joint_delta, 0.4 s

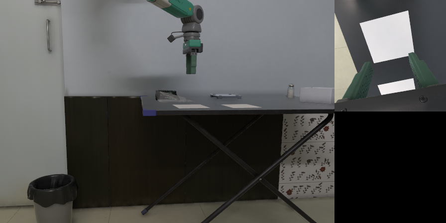R joints 75 74 -109 113 67 -80 39, 390 -116 897, 0 0 -100, -6 100 0, 60. Torso joints 235. Base. Camera 168 -1208 874, 11 98 -13, 99 -11 1

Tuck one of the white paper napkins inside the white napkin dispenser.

R499508502504507501503500 T468
